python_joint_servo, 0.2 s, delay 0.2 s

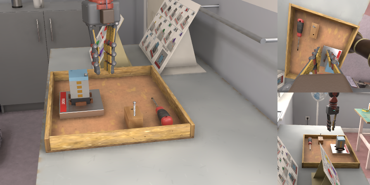R joints -12 23 33 92 1 31 75, 569 114 164, -1 1 -100, -90 -44 0, 22. Torso joints 352. Base. Camera 616 -842 494, 5 92 -40, 100 -5 0
arm.servo_j([-0.202, 0.405, 0.583, 1.613, 0.016, 0.541, 1.301])
arm.gripper.move(0.022)
torso.move(0.352)
base.move(0.000, 0.000, 0.000)

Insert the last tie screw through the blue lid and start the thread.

arm.servo_j([-0.138, 0.498, 0.564, 1.512, 0.004, 0.569, 0.368])
